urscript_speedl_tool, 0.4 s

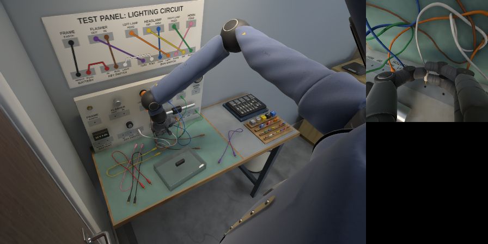R -82 859 874, 6 85 52, -83 33 -44, 0, tips 0 -12 159, 15 4 160, -15 11 161. Base. Camera 912, 2 68 74, 100 -3 0

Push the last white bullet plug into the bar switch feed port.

speedl(in_tool([-0.010, -0.001, 0.001, 0.00, 0.00, 0.00]), a=5)
rq_move(255)
set_thumb([0.000, 0.006, -0.005])
set_index([0.000, -0.003, -0.003])
set_middle([0.000, -0.005, -0.003])
set_base([0.000, 0.000, 0.000])
